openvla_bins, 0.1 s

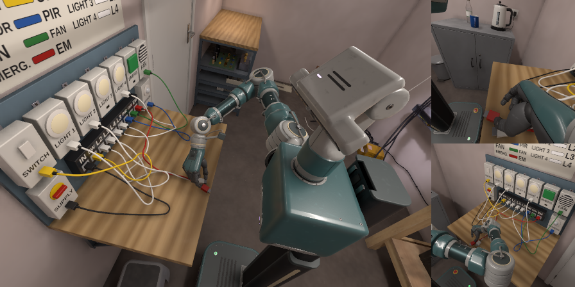R -52 150 810, 23 82 53, -49 57 -66, 16, tips 15 25 124, 15 69 126, 6 44 74, -10 40 66, -22 39 59. Base. Camera 738, 15 -69 -71

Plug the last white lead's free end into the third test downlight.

130 133 131 128 128 128 42 128 128 128 128 128 128 128 128 128 128 128 128 128 128 128 128 128 128
